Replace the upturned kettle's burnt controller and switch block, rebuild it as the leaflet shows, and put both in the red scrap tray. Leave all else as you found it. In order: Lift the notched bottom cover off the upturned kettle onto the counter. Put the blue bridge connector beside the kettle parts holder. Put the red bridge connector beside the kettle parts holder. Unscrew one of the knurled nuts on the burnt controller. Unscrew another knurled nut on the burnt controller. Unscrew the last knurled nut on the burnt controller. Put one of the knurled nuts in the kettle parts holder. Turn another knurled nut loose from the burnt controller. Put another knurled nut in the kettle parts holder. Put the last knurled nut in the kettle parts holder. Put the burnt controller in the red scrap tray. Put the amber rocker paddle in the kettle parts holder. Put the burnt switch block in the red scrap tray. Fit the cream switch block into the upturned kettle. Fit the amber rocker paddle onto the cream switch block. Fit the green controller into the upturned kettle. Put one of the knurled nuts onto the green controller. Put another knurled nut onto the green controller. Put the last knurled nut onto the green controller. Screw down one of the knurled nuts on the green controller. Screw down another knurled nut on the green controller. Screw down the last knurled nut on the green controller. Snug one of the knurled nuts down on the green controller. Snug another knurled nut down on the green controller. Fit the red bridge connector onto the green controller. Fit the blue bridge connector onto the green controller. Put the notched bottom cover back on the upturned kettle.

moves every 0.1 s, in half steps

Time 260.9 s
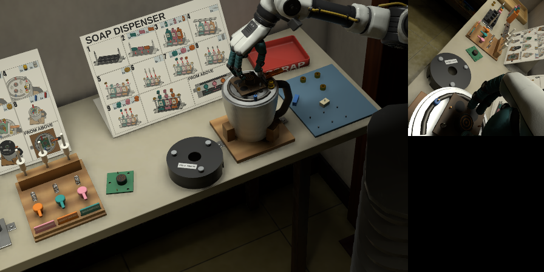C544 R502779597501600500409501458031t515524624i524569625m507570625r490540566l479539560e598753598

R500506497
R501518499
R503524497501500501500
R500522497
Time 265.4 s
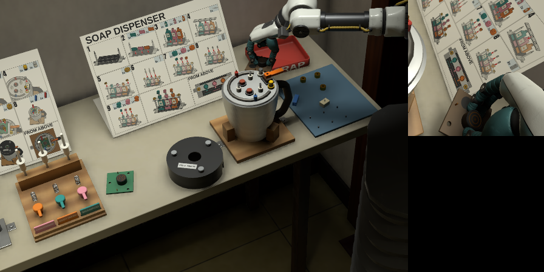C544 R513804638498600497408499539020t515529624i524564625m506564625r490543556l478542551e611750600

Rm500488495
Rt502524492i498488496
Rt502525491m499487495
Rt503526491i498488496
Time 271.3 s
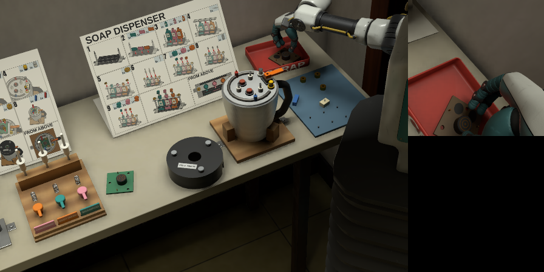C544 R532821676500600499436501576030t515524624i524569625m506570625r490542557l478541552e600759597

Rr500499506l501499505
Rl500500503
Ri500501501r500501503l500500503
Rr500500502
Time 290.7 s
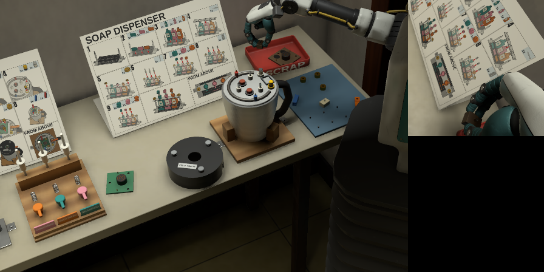C544 R512793646502600497411503546013t515534624i524562625m507563625r489543557l478542552e602758597

R503578590501564501500
R503574582503560500500
R506570574504556499500
R506562562504548499500
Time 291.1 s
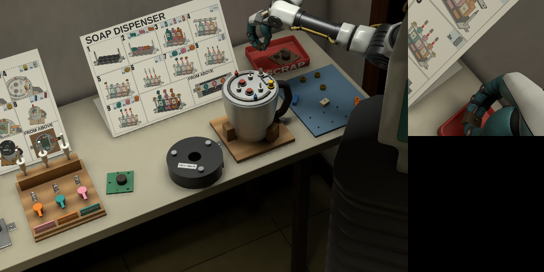C544 R513809663501600497437503577013t515534624i524562625m507563625r489543557l478542552e590763592

R507554555504540499500
R507548544506532500500
R507542532506526500500
R506536520503518500500
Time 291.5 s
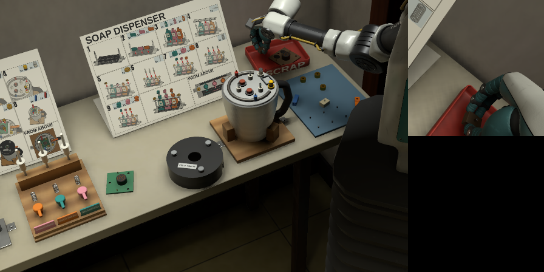C544 R514819672500600498455502589013t515534624i524562625m507563625r489543557l478542552e580762590

R503528511503512500500
R501514504t502515495i499493498m499492497r500500499l500500499
hold
hold
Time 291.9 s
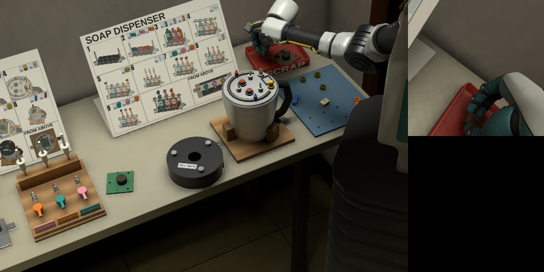C544 R514822673500600499458501591013t516534624i524562625m506562625r490543556l478542551e576761590

R501496496
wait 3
R503494497
hold
hold
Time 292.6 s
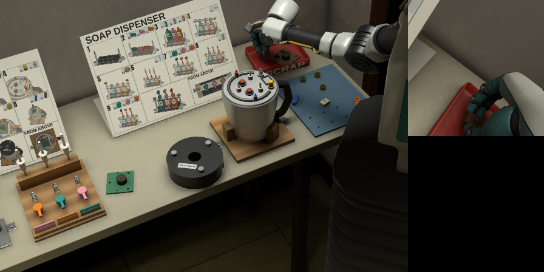C544 R514822673500600500458501591013t516534624i524562625m506562625r490543556l478542551e576762590

hold
R497508497
R493518496500502500500
R493526496
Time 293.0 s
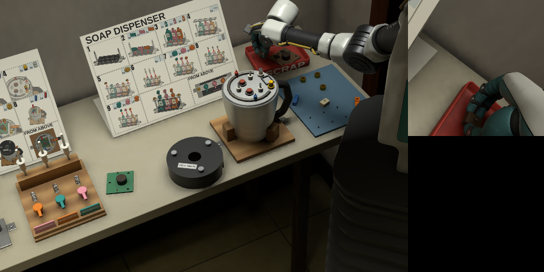C544 R514824673500600499458501591013t516534624i524562625m506562625r490543556l478542551e574761589

R497526497500500500500
R500522497
R501516496
R503510497
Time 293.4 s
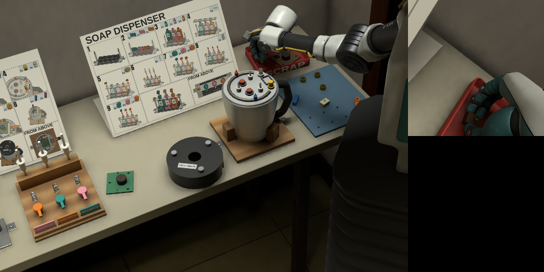C544 R513829673500600499458501591013t516534624i524562625m506562625r490543556l478542551e571760589

R503506497
hold
Rt501512497i499494499m500494498
Rt500504499i500498500m500498500
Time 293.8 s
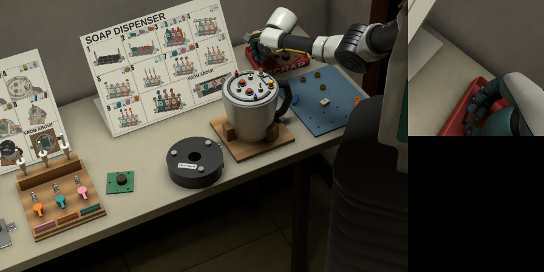C544 R513831673500600499458501591013t516534624i524562625m506562625r490543556l478542551e570760589

Rt500499500i500501500m500501500
Rt500497500i500503500m500503500
Rt500496500i500505500m500505500
hold
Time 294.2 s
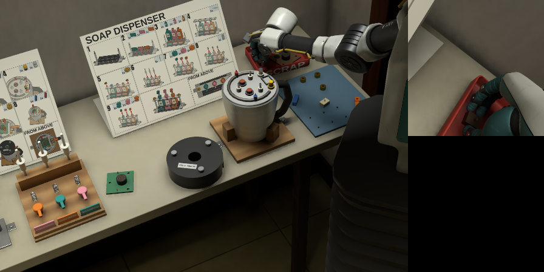C544 R513831673500600499458501591019t516531624i524565625m507565625r490543556l478542551e570760589

R500494497t500497500i500501500r500499502l500499501
Rt500498500
Rt500498500i499500500r501497503l501498505
Rt500498500i500501500r500499505l501500504
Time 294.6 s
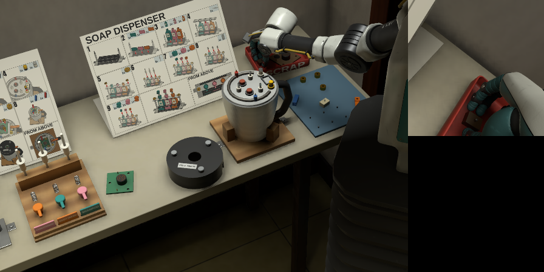C544 R513831673500600499458501591024t515528624i524566625m507568625r490541558l478540552e570760589

Ri500501500l501499503
Rr500500503l501498503
Rt500499500r500500502l501498503
Rr500500502l501500504
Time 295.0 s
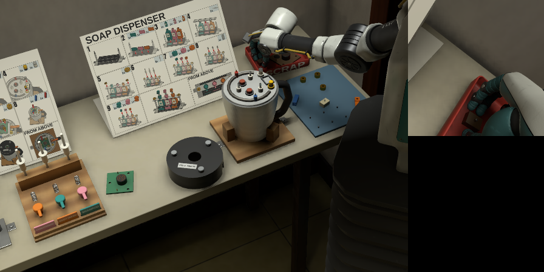C544 R513831673500600499458501591026t515526624i524567625m506568625r490540563l479538558e570760589

Rr500500502l500500502
Rr500500502
Rr500500502l500500501
hold
R503484497
R503462497
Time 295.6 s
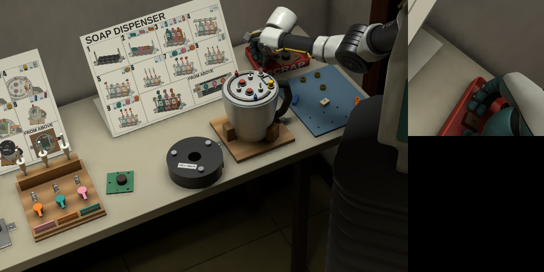C544 R513829673501600499458501591026t515526624i524567625m506568625r490541566l479539560e570760589

R508444491
R517436477501498501500
R532444459501496501500
R548456440503494503500
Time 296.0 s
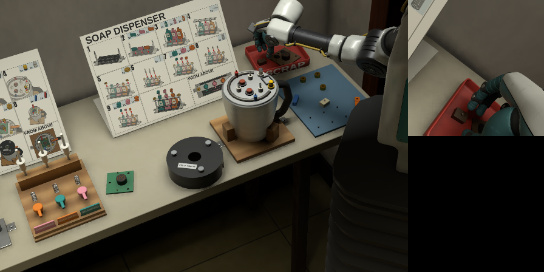C544 R518818668500600501457499590027t515526624i524567625m507568625r490541566l479539560e583764589

R562472423503492503500
R572488408503490500500
R577498399503488500500
R580506396500486500500
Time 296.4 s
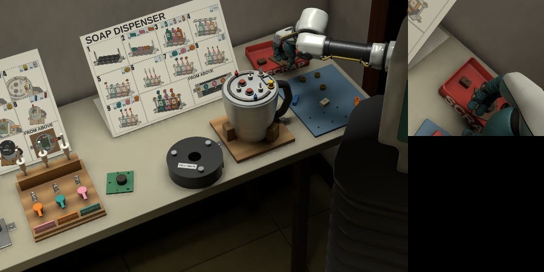C544 R532816650499600504451496587027t515526624i524567625m506568625r490541566l479539560e611767585

R579510401497486500500
R572510408497486500500
R565510418496486499500
R556510426496486499500
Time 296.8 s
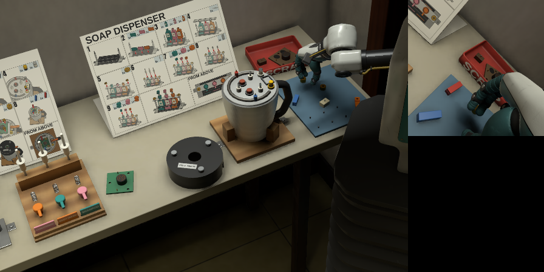C544 R545818634499600502443497582027t515526624i524567625m506568625r490541566l479539560e635760583

R549512436496486496500
R541512445496488496500
R531512457496492499500
R522514469496494499500
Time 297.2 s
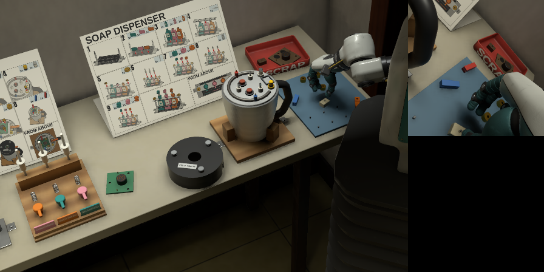C544 R555821622500600500437500577027t515526624i524567625m506568625r490541566l479539560e645753581

R514514480
R506508489
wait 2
R497498500
hold
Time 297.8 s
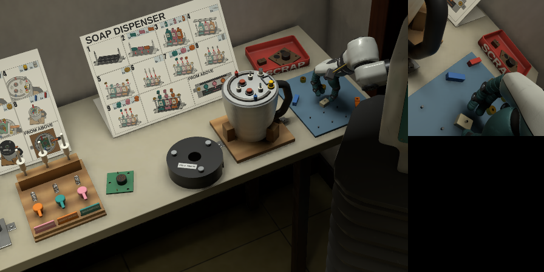C544 R557823620501600499436501577027t515526624i524567625m506568625r490541566l479539560e647753580

hold
R493500501
hold
hold
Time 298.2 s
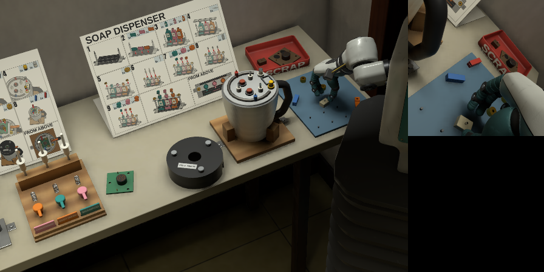C544 R556823620501600499436501577027t515526624i524567625m506568625r490541566l479539560e646754579

hold
R499512499500498500500
R499526499
R499530499501498501500
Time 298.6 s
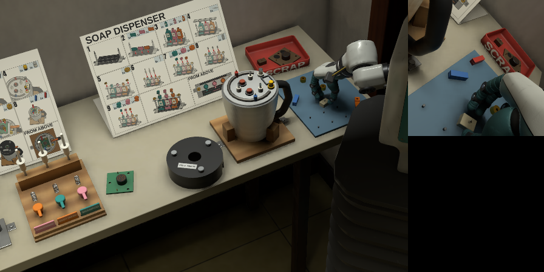C544 R556827620501600499435501576027t515526624i524567625m506568625r490541566l479539560e645756577

R497522497
R499514499
R497506500t500504500i500495500m500495500
R497502500
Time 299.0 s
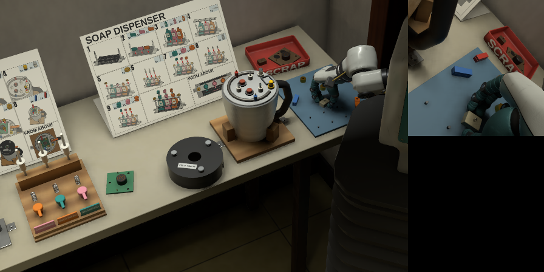C544 R556830620500600499435500576023t515528624i524565625m506565626r490541566l479539560e644759574

Ri500495500m500495500
Rt500504500i500495500m500494500
Ri500495500m500495500
Rt500499500i500495500m500494500
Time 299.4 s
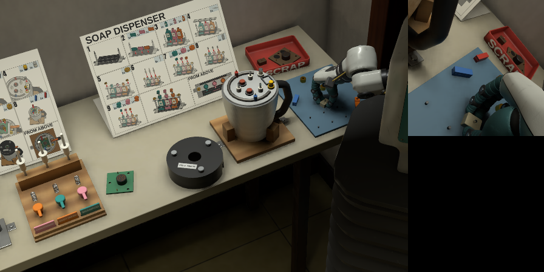C544 R556830620500600499435500576015t515530625i524560626m507560626r490541566l479539560e644759573

Rt500503499i499498499m500498499l500500499
Rt501511497i499497498m499496497r500500498l500500498
Rt502519494i498495497m499495496r500500497l501500497
Ri499493498m499493497
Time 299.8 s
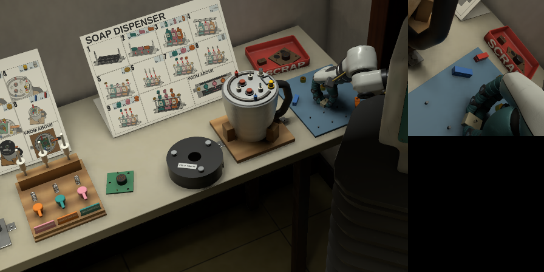C544 R556830620500600499435500576014t516531624i524560625m506560625r490541564l479539558e644759573

Rr500500497l501501497
R499494499i499491498m500492497r500500497
R499492499t500515496i498491497l501500498
R499488499r500500497l500500498
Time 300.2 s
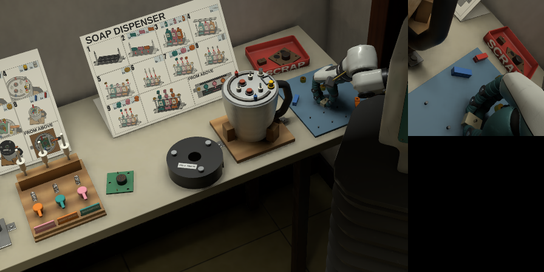C544 R556829620500600499435500576013t515532624i524560626m506560625r490540561l479539555e644759574

R497484500
R496482499t501516495i499492497r500501497l500500498
R497482497
R499488499r500501498l500501498
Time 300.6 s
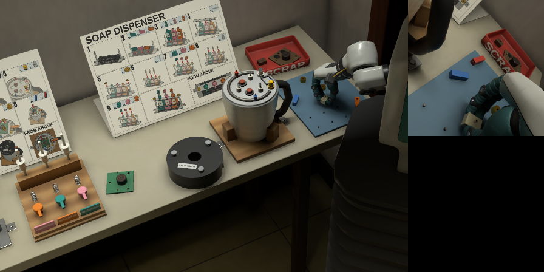C544 R556826620500600500435500576013t515532624i524559625m506560625r490541558l479539553e646756576

hold
hold
R484480501500496497500r499501499l500501499
R472462506500492497500
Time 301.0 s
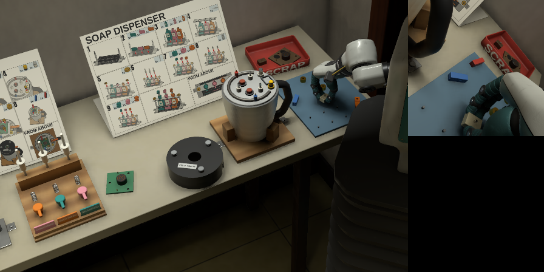C544 R555824621501600499433501575013t515532624i524559625m506560625r490542557l478541551e645756578

R455446509501484496500
R443440512501480496500
R431428513503472494500
R422416510501466493500
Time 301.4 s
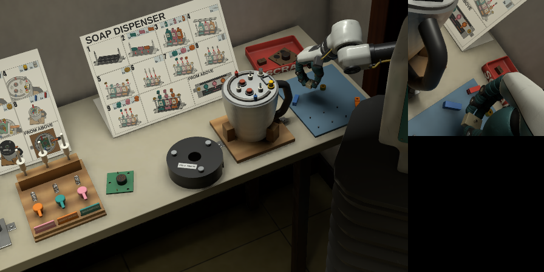C544 R543811623504600501422502563013t515532624i524559625m506560625r490542556l478541551e640753587

R417406505501458493500
R418402498501452493500
R422400485503444494500
R429406469501440496500
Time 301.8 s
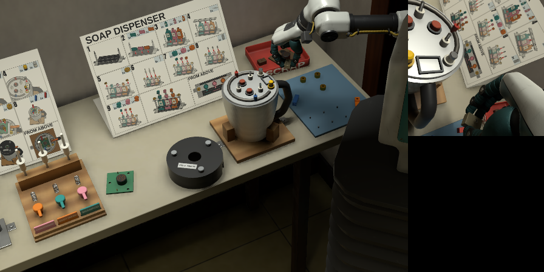C544 R529794623508600504407506537013t515532624i524559625m506560625r490542556l478541551e627750598

R440418455500436497500
R449434447497434500500
R457458441494434503500
R464480437493438504500
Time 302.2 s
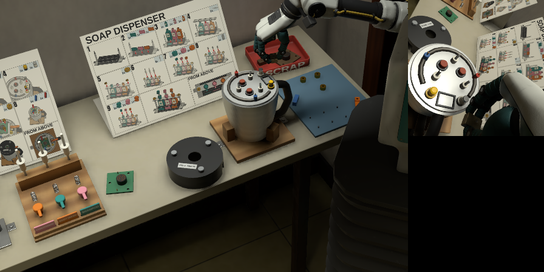C544 R518781611505600506401506487013t515532624i524559625m506560625r490542556l478541551e616752601

R473500442492448506500
R481514451492458506500
R489524466493472504500
R491524477496482501500
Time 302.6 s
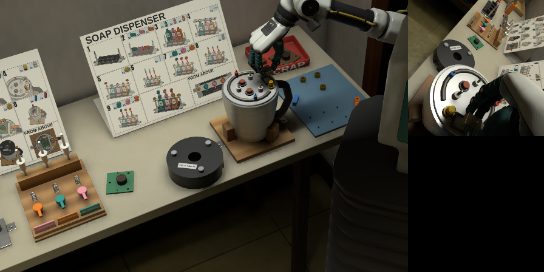C544 R514784603501600502408501461013t515532624i524559625m506560625r490542556l478541551e609758597

R496514490
R499504496
hold
R500498497
hold
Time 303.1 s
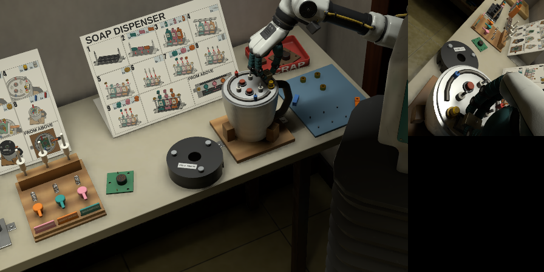C544 R514786602501600501409501459013t515532624i524559625m506560625r490542556l478541551e608760595

hold
R501498496
R501502496
R503508497
R500510497
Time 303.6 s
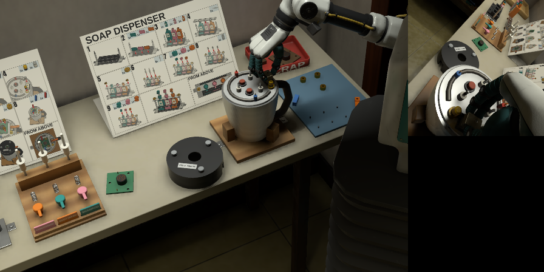C544 R514786602501600501409501459013t515532624i524559625m506560625r490542556l478541551e609760595

R499510499
R499510499
R499508499
R500506497
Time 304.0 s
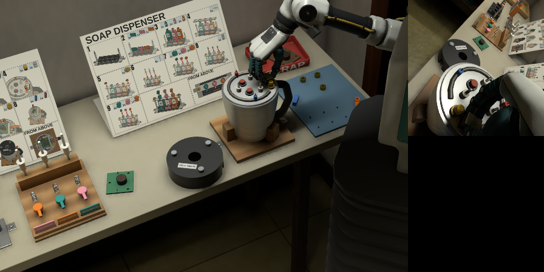C544 R514788602501600501409501459013t515531624i524559625m506559625r490542556l478541551e609761593

hold
Rt503516495i499494498r500501499
hold
hold
R500500497
